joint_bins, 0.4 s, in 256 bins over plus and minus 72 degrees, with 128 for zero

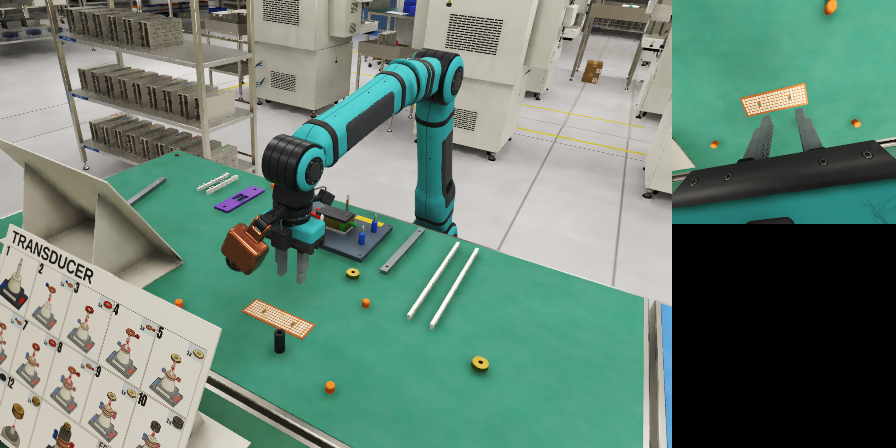R joints 25 15 85 0 80 -4, 737 -319 921, -1 0 -100, 35 94 0, 33. Camera 1453 -149 1460, -86 -11 -50, -16 99 6

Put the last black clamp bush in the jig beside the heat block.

126 136 121 128 127 130 76
